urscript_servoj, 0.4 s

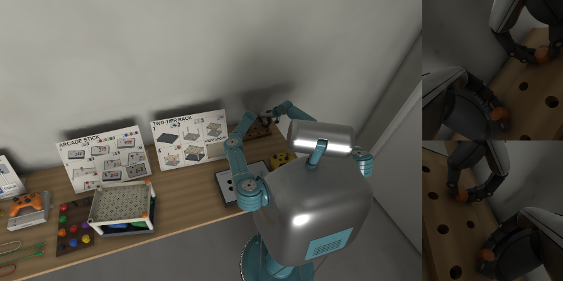R joints 72 18 -52 56 57 -58 -9, 690 -136 39, 0 0 -100, 83 56 0, 17, tips 15 29 124, 21 62 125, 4 61 125. L joints 85 -3 -83 40 53 -51 36, 690 -17 39, 0 1 -100, -96 28 0, 17, tips 15 -30 124, 22 -64 125, 4 -61 125. Torso joints 238. Base. Camera -327 485 1207, 64 -16 -75, -28 -96 -3
servoj([1.2499, 0.3121, -0.9068, 0.9697, 0.9916, -1.0145, -0.1536]) # right
rq_move(210) # right
set_thumb([0.015, 0.029, 0.124]) # right
set_index([0.021, 0.062, 0.125]) # right
set_middle([0.004, 0.061, 0.125]) # right
servoj([1.4799, -0.0549, -1.4446, 0.7045, 0.9203, -0.8978, 0.6224]) # left
rq_move(209) # left
set_thumb([0.015, -0.030, 0.124]) # left
set_index([0.022, -0.064, 0.125]) # left
set_middle([0.004, -0.061, 0.125]) # left
set_torso([0.238])
set_base([0.000, 0.000, 0.0000])

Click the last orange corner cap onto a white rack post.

servoj([1.2886, 0.3301, -0.8943, 1.0262, 0.9940, -1.0868, -0.1175]) # right
rq_move(250) # right
set_thumb([0.017, 0.049, 0.118]) # right
set_index([0.020, 0.049, 0.121]) # right
set_middle([0.005, 0.054, 0.123]) # right
servoj([1.5374, -0.0229, -1.4127, 0.7889, 0.9332, -0.9864, 0.6343]) # left
rq_move(247) # left
set_thumb([0.016, -0.042, 0.120]) # left
set_index([0.020, -0.055, 0.123]) # left
set_middle([0.004, -0.056, 0.123]) # left
set_base([0.000, 0.000, 0.0001])
